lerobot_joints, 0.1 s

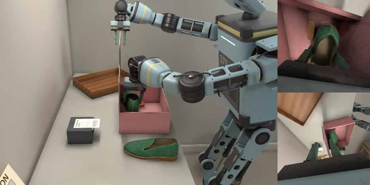R joints 103 29 -60 35 89 -106 -80, 618 -321 341, 0 40 -92, -100 1 1, 36. L joints 83 7 -75 66 68 -85 -35, 553 1 129, 9 -12 -99, 100 0 9, 70. Torso joints 502. Base. Camera 606 1121 713, -7 -90 -43, -100 6 4
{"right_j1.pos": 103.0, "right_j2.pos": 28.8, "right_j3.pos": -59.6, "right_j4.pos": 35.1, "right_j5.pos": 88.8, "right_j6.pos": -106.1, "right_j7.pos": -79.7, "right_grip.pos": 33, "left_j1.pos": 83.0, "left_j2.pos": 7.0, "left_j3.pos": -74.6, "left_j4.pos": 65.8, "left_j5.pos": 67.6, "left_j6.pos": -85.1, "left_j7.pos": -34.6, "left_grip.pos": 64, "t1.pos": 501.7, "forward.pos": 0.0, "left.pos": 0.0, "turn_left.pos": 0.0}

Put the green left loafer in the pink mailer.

{"right_j1.pos": 103.1, "right_j2.pos": 28.9, "right_j3.pos": -59.5, "right_j4.pos": 35.4, "right_j5.pos": 88.9, "right_j6.pos": -106.2, "right_j7.pos": -79.5, "right_grip.pos": 33, "left_j1.pos": 79.9, "left_j2.pos": 5.7, "left_j3.pos": -76.3, "left_j4.pos": 61.4, "left_j5.pos": 65.7, "left_j6.pos": -80.3, "left_j7.pos": -36.9, "left_grip.pos": 53, "t1.pos": 501.3, "forward.pos": -0.1, "left.pos": 0.0, "turn_left.pos": 0.0}
